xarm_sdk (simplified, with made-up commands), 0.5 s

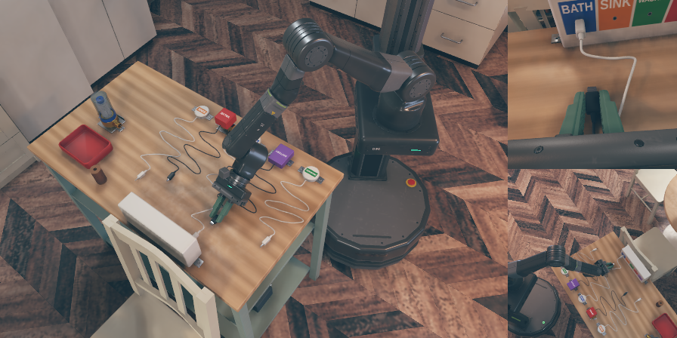R 462 -578 18, 66 -48 -58, -59 -81 0, 17. Base. Camera 1110 -336 1202, -57 -10 -81, -8 99 -6
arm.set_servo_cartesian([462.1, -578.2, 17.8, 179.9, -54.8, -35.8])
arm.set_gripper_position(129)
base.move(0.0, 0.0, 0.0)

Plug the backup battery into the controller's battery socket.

arm.set_servo_cartesian([432.7, -586.1, 89.4, 180.0, -54.8, -34.7])
arm.set_gripper_position(0)
